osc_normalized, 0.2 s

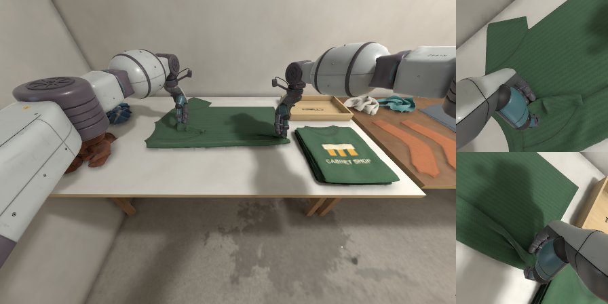R 835 -258 46, -65 0 -76, 76 1 -65, 39, tips 22 29 153, 30 87 155, 6 89 155. L 929 240 49, -64 0 -77, -77 0 64, 37, tips 21 -29 154, 30 -87 155, 6 -87 155. Base. Head 0 45. Camera 242 0 502, 71 0 -71, 0 -100 0

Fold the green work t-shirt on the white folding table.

[0.054, -0.002, 0.007, 0.001, -0.054, -0.002, 0.36, 0.000, 0.000, 0.000, 0.000, 0.000, 0.000, 0.000, -0.006, -0.001, 0.041, 0.002, 0.020, -0.002, -0.039, 0.002, 0.37, 0.000, 0.000, 0.000, 0.000, 0.000, 0.000, 0.000, 0.000, 0.000, 0.000, 0.000, 0.000, 0.000, 0.000]
